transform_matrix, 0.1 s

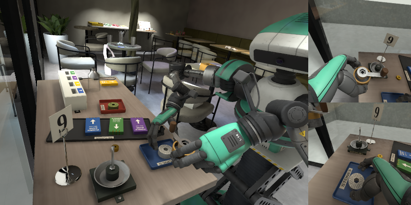R 481 -99 44, 4 52 -85, 100 -8 0, 69, tips 15 5 124, 23 89 125, 7 89 125, -10 40 66, -21 39 59. L 562 81 180, 18 -62 -76, -96 -29 1, 45, tips 15 -16 124, 24 -76 126, 6 -77 125, -10 -43 56, -22 -42 51. Camera 811 326 460, -47 -77 -43, -88 47 12
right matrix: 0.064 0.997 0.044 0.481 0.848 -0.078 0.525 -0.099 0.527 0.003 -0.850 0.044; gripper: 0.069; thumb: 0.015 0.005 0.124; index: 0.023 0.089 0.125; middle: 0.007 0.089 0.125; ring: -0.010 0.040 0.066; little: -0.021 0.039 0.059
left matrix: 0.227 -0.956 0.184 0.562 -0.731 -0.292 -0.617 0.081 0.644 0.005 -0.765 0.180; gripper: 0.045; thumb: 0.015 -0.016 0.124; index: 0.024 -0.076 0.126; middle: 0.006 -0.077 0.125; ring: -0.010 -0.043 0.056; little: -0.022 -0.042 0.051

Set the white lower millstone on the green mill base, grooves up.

right matrix: 0.065 0.997 0.045 0.482 0.848 -0.079 0.524 -0.096 0.526 0.004 -0.850 0.028
left matrix: 0.226 -0.956 0.184 0.562 -0.730 -0.292 -0.618 0.081 0.645 0.005 -0.764 0.181; gripper: 0.030; thumb: 0.018 -0.046 0.117; index: 0.023 -0.061 0.123; middle: 0.006 -0.063 0.122; little: -0.021 -0.041 0.052
